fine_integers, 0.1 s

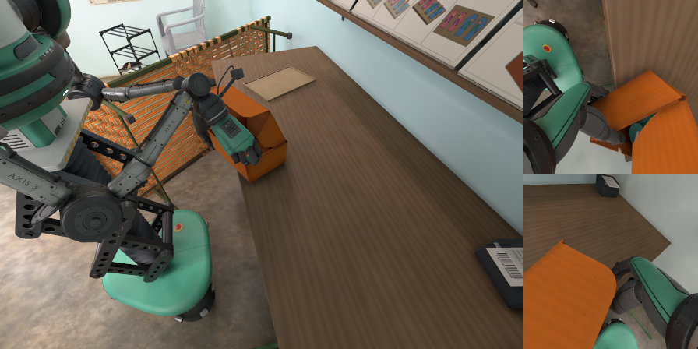R 473 -106 921, 17 24 -96, 47 -87 -13, 30, tips 15 24 124, 23 69 125, 6 69 125, -10 40 66, -21 39 60. L 415 90 841, 48 -85 -20, 11 -17 98, 80, tips 15 0 125, 21 -99 126, 4 -91 126, -13 -92 122, -28 -94 108. Base. Camera 410 -581 1369, 13 65 -75, 97 -25 -4
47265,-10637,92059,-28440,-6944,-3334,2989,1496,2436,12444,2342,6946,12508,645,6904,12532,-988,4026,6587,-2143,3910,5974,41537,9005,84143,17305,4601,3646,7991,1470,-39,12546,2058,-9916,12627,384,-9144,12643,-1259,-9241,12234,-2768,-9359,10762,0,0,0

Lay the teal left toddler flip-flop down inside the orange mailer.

47271,-10579,91582,-28439,-6940,-3357,2984,1497,2475,12417,2365,6898,12516,644,6858,12516,-996,3967,6588,-2114,3889,5985,41534,9002,84189,17247,4577,3664,6509,1463,-2802,12619,1978,-8109,12921,443,-7922,12524,-1187,-8507,12243,-2758,-9361,10769,20,-1,3
